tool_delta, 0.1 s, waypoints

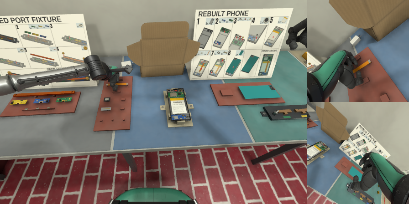R 358 203 294, 0 100 -1, -17 1 98, 24, tips 17 20 106, 16 73 108, 6 44 74, -10 40 66, -21 39 59. L -175 481 465, 0 100 2, 4 2 -100, 10, tips 17 -29 106, 18 -65 108, 6 -43 74, -10 -40 66, -22 -39 60. Base. Head 0 45. Camera 494, 0 80 60, 100 0 0

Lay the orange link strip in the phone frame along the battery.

R500500501500500500501t500500500i500501500m500500499r500500500l500500500 L500500501500500500499t500500500i500501499m500500499r500500499l500500500 B500500500 E500499
